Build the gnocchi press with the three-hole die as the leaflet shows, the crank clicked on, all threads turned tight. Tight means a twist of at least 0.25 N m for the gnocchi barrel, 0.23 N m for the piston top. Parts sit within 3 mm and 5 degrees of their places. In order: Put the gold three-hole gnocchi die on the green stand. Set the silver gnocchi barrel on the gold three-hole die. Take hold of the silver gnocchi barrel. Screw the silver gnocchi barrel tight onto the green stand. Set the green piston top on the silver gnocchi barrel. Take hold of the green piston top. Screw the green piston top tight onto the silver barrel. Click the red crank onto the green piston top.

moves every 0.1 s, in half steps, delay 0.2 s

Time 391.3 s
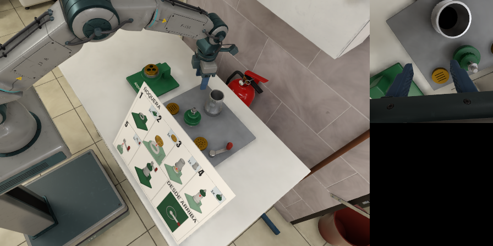C558 R535673401500600500518500402057e461584364

R546516478498518499500
R526512488499512497500
R511506496
hold
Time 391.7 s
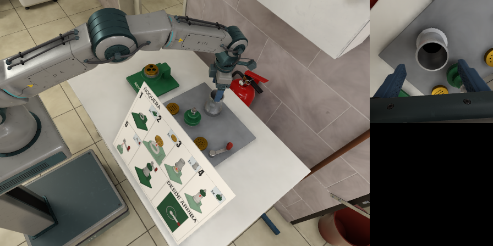C558 R548677395499600500499500400080e469599364

R501500498500500500500
hold
R500502500
R500508500
R499518502
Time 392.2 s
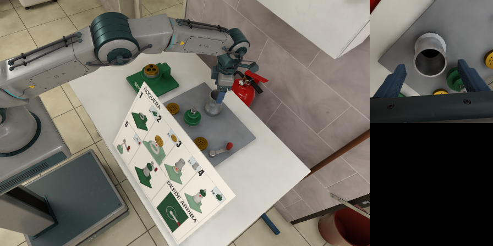C558 R550678394500600500497500400080e470600364

R500532500
R500544500
R500548500
R498544499499500502500
